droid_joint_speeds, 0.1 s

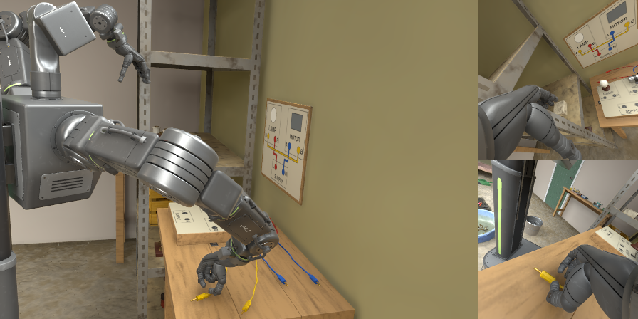R joints 49 100 -86 111 128 -62 -91, 244 -389 16, -24 3 -97, 10 99 0, 8, tips 15 25 91, 14 54 92, 5 36 63, -8 34 56, -18 33 50. L joints -1 140 48 115 124 -73 55, 378 160 468, 0 0 -100, -100 0 0, 81, tips 13 10 103, 18 -89 104, 3 -90 105, -11 -90 102, -24 -88 86. Torso joints 683. Base. Camera -267 -942 492, 71 67 -21, 69 -72 7

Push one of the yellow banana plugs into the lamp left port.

[-0.04, -0.03, -0.04, -0.03, 0.00, 0.06, -0.05, 0.90, 0.000, 0.000, 0.000, 0.000, 0.000, 0.000, 0.000, 0.000, 0.000, 0.000, 0.000, 0.000, 0.000, 0.000, 0.000, 0.00, 0.00, 0.00, 0.00, 0.00, 0.00, 0.00, 0.00, 0.000, 0.000, 0.000, 0.000, 0.000, 0.000, 0.000, 0.000, 0.000, 0.000, 0.000, 0.000, 0.000, 0.000, 0.000, 0.000, 0.000, 0.000, 0.00]
